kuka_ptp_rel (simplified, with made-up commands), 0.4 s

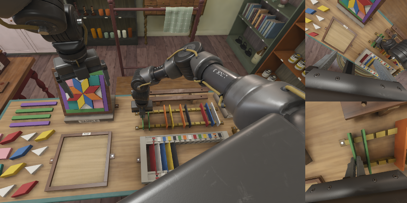R joints 73 17 -117 69 -53 -4 -13, 563 -173 58, 0 0 -100, -39 -92 0, 5. L joints 134 -12 -137 93 -33 40 -163, 529 26 430, 0 0 -100, 0 -100 0, 110. Torso joints 911. Camera 141 4 803, 52 -30 -80, -46 -89 3

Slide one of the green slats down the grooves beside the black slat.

R: PTP_REL {A1 1.23, A2 14.10, A3 2.92, A4 23.99, A5 2.82, A6 -10.42, A7 3.90}
R: GRIP(0.0)
L: PTP_REL {A1 -0.03, A2 -0.21, A3 0.02, A4 -0.26, A5 -0.05, A6 0.18, A7 0.03}
